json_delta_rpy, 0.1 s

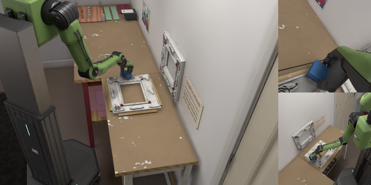R 529 -228 62, 0 0 -100, 98 -18 0, 38, tips 16 20 124, 24 73 125, 6 73 125, -11 43 56. Base. Camera -794 -984 1171, 69 34 -64, 47 -88 3

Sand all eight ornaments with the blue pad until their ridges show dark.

{"arm": {"position": {"x": 5.8, "y": -7.2, "z": -3.3}, "rotation": {"roll": 0.0, "pitch": 0.0, "yaw": -0.8}, "grip": 0.24, "thumb": {"thumb_x": -1.2, "thumb_y": -0.1, "thumb_z": 0.1}}}
